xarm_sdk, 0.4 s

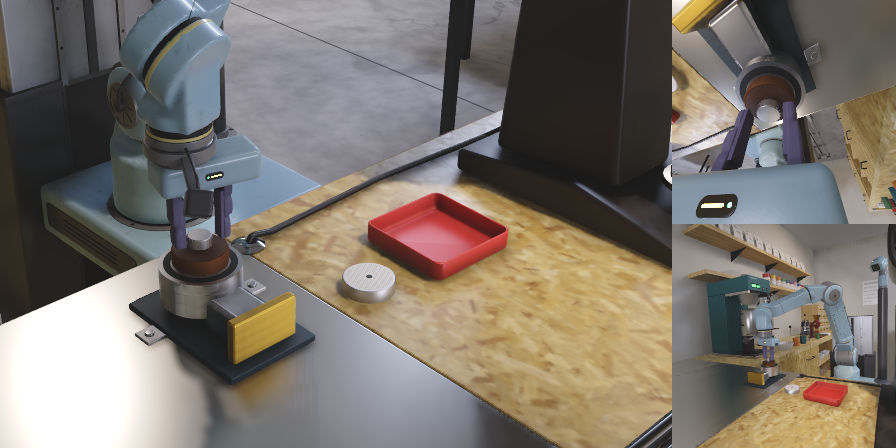R 473 -276 1021, -1 0 -100, -27 -96 0, 36. Camera 1244 -851 1597, -60 62 -51, 70 71 3
arm.set_servo_cartesian([473.2, -276.3, 1020.6, 179.9, 0.3, -15.4])
arm.set_gripper_position(425)

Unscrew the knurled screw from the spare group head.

arm.set_servo_cartesian([474.3, -271.5, 1015.5, 179.9, 0.3, -15.4])
arm.set_gripper_position(354)
